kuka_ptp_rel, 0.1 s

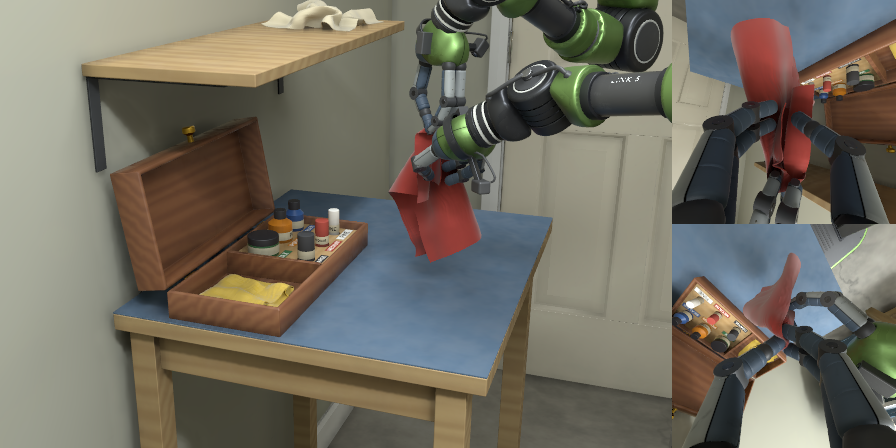R joints -55 -4 120 -42 -106 -103, 345 35 281, 6 8 -99, -82 57 0, 0, tips 0 -7 145, 12 4 148, -12 6 147. L joints -36 -40 119 -49 -30 -60, 329 46 207, 42 -65 -63, 84 54 0, 15, tips 0 17 145, 12 -15 146, -12 -16 147. Torso joints 839. Base. Camera 92 1270 559, 30 -90 -33, -95 -31 0

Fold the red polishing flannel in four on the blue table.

L: PTP_REL {A1 -0.17, A2 0.07, A3 -0.13, A4 -0.21, A5 -0.08, A6 0.28}
L: GRIP(15.5)
